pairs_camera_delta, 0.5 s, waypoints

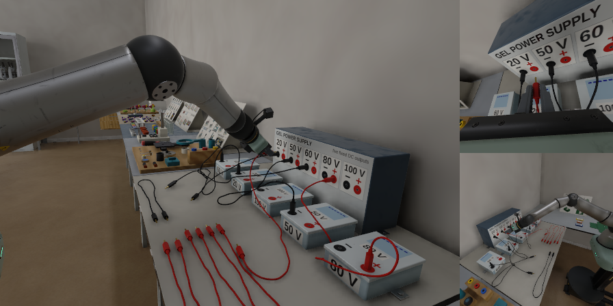R 131 -8 938, 56 39 73, 43 61 -66, 13. Base. Camera 375, 3 -97 -25

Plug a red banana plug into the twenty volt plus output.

position x=+21 y=+17 z=+42 rotation rx=+0.4 ry=+5.0 rz=+2.8 grip=-13 | base forward=+0 left=+0 turn_left=+0.0
